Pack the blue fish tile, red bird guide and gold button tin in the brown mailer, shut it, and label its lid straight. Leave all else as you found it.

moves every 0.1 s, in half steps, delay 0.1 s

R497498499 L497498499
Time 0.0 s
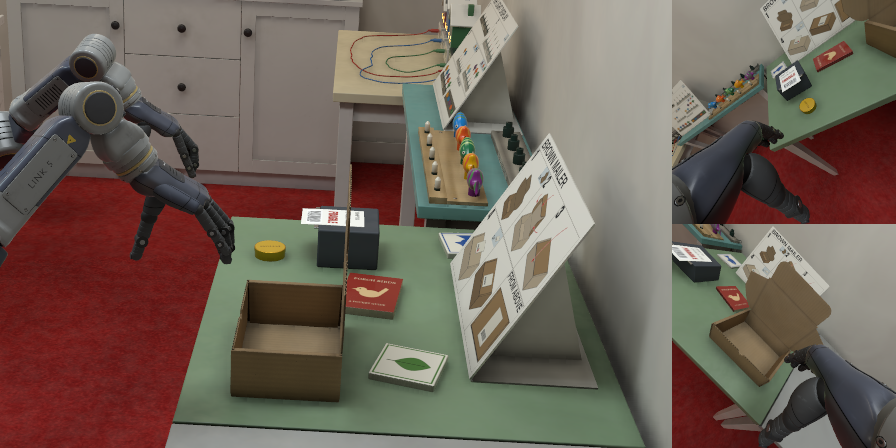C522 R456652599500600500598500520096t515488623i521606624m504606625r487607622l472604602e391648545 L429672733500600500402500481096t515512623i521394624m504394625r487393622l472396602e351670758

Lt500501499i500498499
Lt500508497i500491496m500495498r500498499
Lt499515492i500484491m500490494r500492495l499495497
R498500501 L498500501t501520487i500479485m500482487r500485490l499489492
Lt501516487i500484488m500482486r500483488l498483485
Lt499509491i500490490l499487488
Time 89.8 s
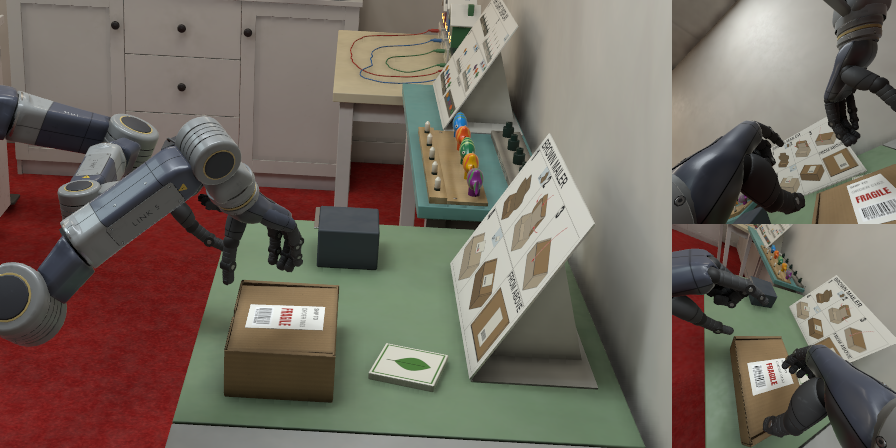C522 R480662612494600506568500573075t515502625i521592625m504592626r488592622l473593608e411656561 L471659646587550496450586490051t515498624i515408625m507457574r490460566l479461560e416658724

hold
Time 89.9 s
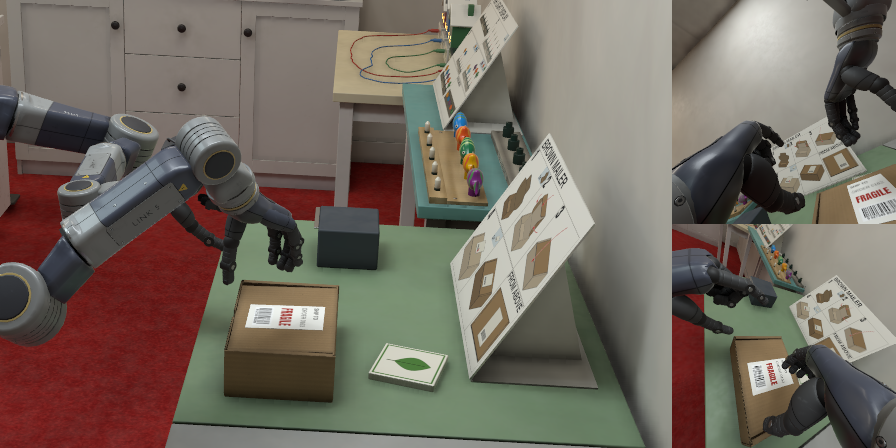C522 R480662612494600506568500573075t515502625i521592625m504592626r488592622l473593608e411656561 L471659646587550496450586490051t515498624i515408625m507457574r490460566l479461560e416658724

hold
hold
hold
hold
hold
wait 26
done
